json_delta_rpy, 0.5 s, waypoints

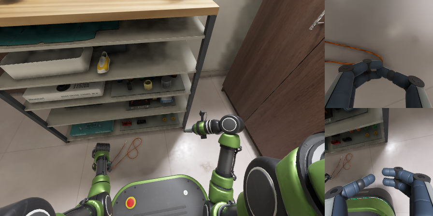R 408 -224 394, 36 8 -93, -8 -99 -11, 13, tips 0 -16 129, 12 15 131, -12 14 131. L 382 340 36, 0 0 -100, -76 64 -1, 0, tips 0 4 128, 12 -1 131, -12 0 130. Base. Camera 105 -11 1045, 59 -9 -80, -15 -99 0

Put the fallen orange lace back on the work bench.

{"right": {"position": {"x": 0.0, "y": -0.1, "z": -0.1}, "rotation": {"roll": -0.1, "pitch": 0.0, "yaw": 0.0}, "thumb": {"thumb_x": 0.0, "thumb_y": 0.7, "thumb_z": -0.2}, "index": {"index_x": 0.0, "index_y": 0.2, "index_z": -0.1}, "middle": {"middle_x": 0.0, "middle_y": -0.4, "middle_z": -0.3}}, "left": {"position": {"x": -33.4, "y": 51.4, "z": -30.7}, "rotation": {"roll": 0.4, "pitch": 0.1, "yaw": 24.8}, "thumb": {"thumb_x": 0.0, "thumb_y": -11.1, "thumb_z": -7.6}, "index": {"index_x": 0.0, "index_y": 9.8, "index_z": -6.0}, "middle": {"middle_x": 0.0, "middle_y": 8.5, "middle_z": -5.5}}}
